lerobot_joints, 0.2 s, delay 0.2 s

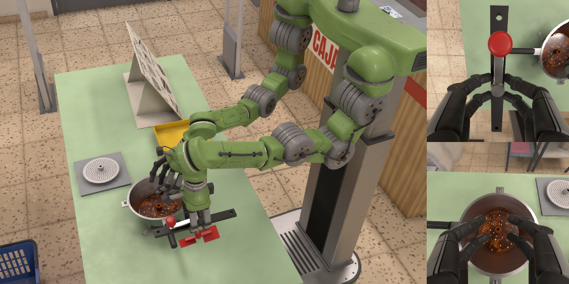R joints -26 -7 74 43 137 93 -92, 632 2 939, 59 0 -81, 0 -100 0, 37, tips 18 -29 147, 18 25 147, -18 24 147, -18 -25 147. L joints 5 25 79 9 120 148 -159, 601 243 1021, 0 0 -100, -7 -100 0, 17, tips 18 16 146, 18 -17 146, -18 -17 146, -18 16 146. Torso joints 681. Base. Camera 899 1032 2067, -30 -68 -67, -92 39 2
{"right_j1.pos": -26.4, "right_j2.pos": -6.9, "right_j3.pos": 74.3, "right_j4.pos": 43.1, "right_j5.pos": 136.6, "right_j6.pos": 92.8, "right_j7.pos": -92.2, "right_grip.pos": 30, "right_thumb_x.pos": 18.4, "right_thumb_y.pos": -28.6, "right_thumb_z.pos": 147.2, "right_index_x.pos": 18.4, "right_index_y.pos": 24.7, "right_index_z.pos": 146.8, "right_middle_x.pos": -18.4, "right_middle_y.pos": 24.1, "right_middle_z.pos": 146.7, "right_ring_x.pos": -18.4, "right_ring_y.pos": -24.8, "right_ring_z.pos": 146.7, "left_j1.pos": 5.0, "left_j2.pos": 24.6, "left_j3.pos": 79.2, "left_j4.pos": 8.9, "left_j5.pos": 120.1, "left_j6.pos": 148.0, "left_j7.pos": -159.3, "left_grip.pos": 13, "left_thumb_x.pos": 18.5, "left_thumb_y.pos": 15.8, "left_thumb_z.pos": 145.5, "left_index_x.pos": 18.4, "left_index_y.pos": -17.2, "left_index_z.pos": 145.9, "left_middle_x.pos": -18.4, "left_middle_y.pos": -17.1, "left_middle_z.pos": 145.8, "left_ring_x.pos": -18.4, "left_ring_y.pos": 16.0, "left_ring_z.pos": 145.5, "t1.pos": 681.4, "forward.pos": 0.0, "left.pos": 0.0, "turn_left.pos": 0.0}

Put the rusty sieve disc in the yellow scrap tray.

{"right_j1.pos": -26.5, "right_j2.pos": -6.6, "right_j3.pos": 74.3, "right_j4.pos": 42.9, "right_j5.pos": 136.5, "right_j6.pos": 92.8, "right_j7.pos": -92.2, "right_grip.pos": 21, "right_thumb_x.pos": 18.4, "right_thumb_y.pos": -23.6, "right_thumb_z.pos": 146.7, "right_index_x.pos": 18.4, "right_index_y.pos": 23.7, "right_index_z.pos": 147.1, "right_middle_x.pos": -18.4, "right_middle_y.pos": 23.3, "right_middle_z.pos": 147.0, "right_ring_x.pos": -18.4, "right_ring_y.pos": -23.6, "right_ring_z.pos": 147.0, "left_j1.pos": 5.0, "left_j2.pos": 24.7, "left_j3.pos": 79.1, "left_j4.pos": 8.9, "left_j5.pos": 120.0, "left_j6.pos": 148.0, "left_j7.pos": -159.3, "left_grip.pos": 2, "left_thumb_x.pos": 18.4, "left_thumb_y.pos": -14.5, "left_thumb_z.pos": 128.4, "left_index_x.pos": 18.4, "left_index_y.pos": 26.1, "left_index_z.pos": 117.4, "left_middle_x.pos": -18.4, "left_middle_y.pos": 26.2, "left_middle_z.pos": 117.4, "left_ring_x.pos": -18.4, "left_ring_y.pos": -25.7, "left_ring_z.pos": 117.9, "t1.pos": 681.5, "forward.pos": -0.2, "left.pos": 0.1, "turn_left.pos": 0.0}
